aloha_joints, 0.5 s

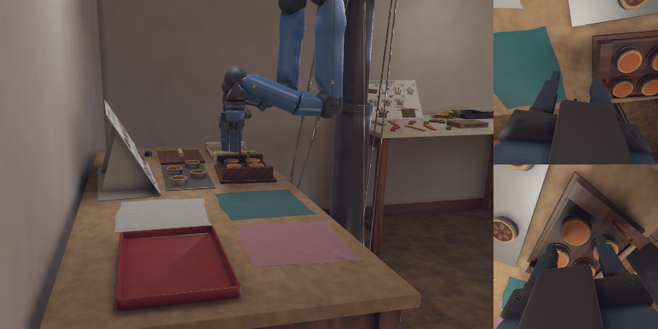R joints -38 -2 106 0 -103 83, 349 -3 99, 0 0 -100, -71 -71 -1, 64. L joints -2 -10 122 0 -112 -13, 360 206 143, 0 0 -100, -25 -97 0, 51. Torso joints 802. Base. Camera 546 1728 460, -14 -96 -24, -99 14 1
[-0.031, -0.180, 2.132, 0.004, -1.954, -0.221, 0.54, -0.669, -0.036, 1.848, 0.001, -1.806, 1.456, 0.68, 0.802, 0.000, 0.000, 0.000]

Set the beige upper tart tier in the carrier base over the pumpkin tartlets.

[-0.146, -0.207, 2.165, 0.000, -1.959, 0.002, 0.51, -0.656, -0.031, 1.973, 0.004, -1.934, 1.143, 0.68, 0.802, 0.000, 0.000, 0.000]
